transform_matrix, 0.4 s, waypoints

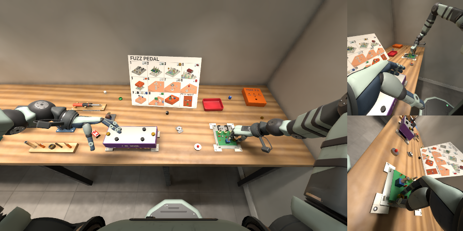R 455 -315 32, 1 0 -100, 50 87 1, 4, tips 12 28 105, 13 52 106, 6 38 59, -8 35 52. L 354 239 225, -56 -51 -66, -67 75 -1, 81, tips 13 10 103, 18 -89 104, 3 -89 105, -11 -90 102. Base. Head 0 52. Camera 130 0 644, 62 0 -78, 0 -100 0
right matrix: -0.867 0.499 0.011 0.455 0.499 0.867 0.000 -0.315 -0.010 0.005 -1.000 0.032; gripper: 0.004; thumb: 0.012 0.028 0.105; index: 0.013 0.052 0.106; middle: 0.006 0.038 0.059; ring: -0.008 0.035 0.052
left matrix: -0.496 -0.667 -0.556 0.354 -0.434 0.745 -0.506 0.239 0.752 -0.010 -0.659 0.225; gripper: 0.081; thumb: 0.013 0.010 0.103; index: 0.018 -0.089 0.104; middle: 0.003 -0.089 0.105; ring: -0.011 -0.090 0.102
base: 0.000 0.000 0.000
head: -0.001 0.900

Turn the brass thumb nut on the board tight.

right matrix: -0.866 0.499 0.011 0.455 0.500 0.866 -0.001 -0.316 -0.010 0.005 -1.000 0.032; gripper: 0.011; thumb: 0.014 0.024 0.105; index: 0.014 0.056 0.106
left matrix: -0.497 -0.667 -0.556 0.354 -0.435 0.745 -0.506 0.239 0.751 -0.009 -0.660 0.225
head: -0.002 0.899
